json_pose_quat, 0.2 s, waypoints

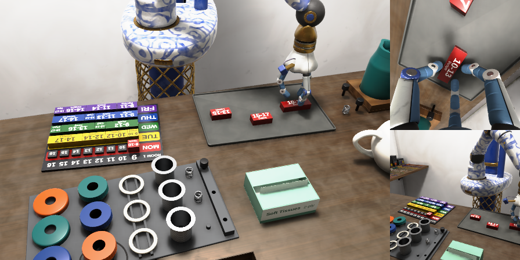R 349 452 45, 9 2 -100, -96 -25 -9, 39, tips 0 -36 148, 20 12 146, -20 11 146. Base. Camera 1272 171 706, -75 -2 -66, -4 100 1
{"arm": {"position": [0.349, 0.452, 0.045], "rotation": [0.036, -0.791, 0.611, -0.028], "gripper": 0.039, "thumb": [0.000, -0.036, 0.148], "index": [0.020, 0.012, 0.146], "middle": [-0.020, 0.011, 0.146]}, "base": [0.000, 0.000, 0.000]}

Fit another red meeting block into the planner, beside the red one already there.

{"arm": {"position": [0.349, 0.452, 0.043], "index": [0.020, 0.011, 0.146], "middle": [-0.020, 0.011, 0.147]}}
